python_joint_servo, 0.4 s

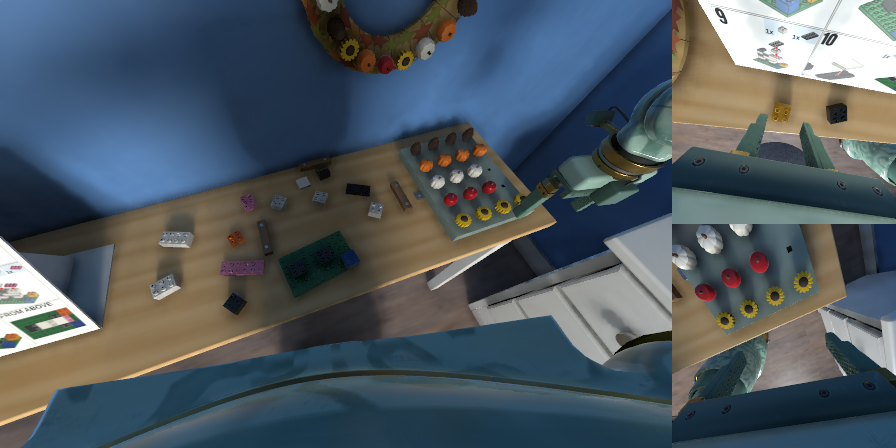R joints 22 103 -29 124 114 -81 52, 354 -445 140, 0 0 -100, 0 -100 0, 110. L joints 138 118 -116 63 108 -108 -11, 161 768 86, 2 -1 -100, 10 -100 1, 46. Torso joints 255. Base. Camera 165 -8 530, 47 -6 -88, -13 -99 0
right.servo_j([0.385, 1.797, -0.500, 2.157, 1.991, -1.412, 0.908])
right.gripper.move(0.110)
left.servo_j([2.404, 2.065, -2.021, 1.106, 1.878, -1.877, -0.195])
left.gripper.move(0.046)
torso.move(0.255)
base.move(0.000, 0.000, 0.000)

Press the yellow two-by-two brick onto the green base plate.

right.servo_j([0.386, 1.799, -0.502, 2.158, 1.992, -1.411, 0.908])
left.servo_j([2.468, 2.059, -2.118, 1.034, 1.822, -1.782, -0.272])
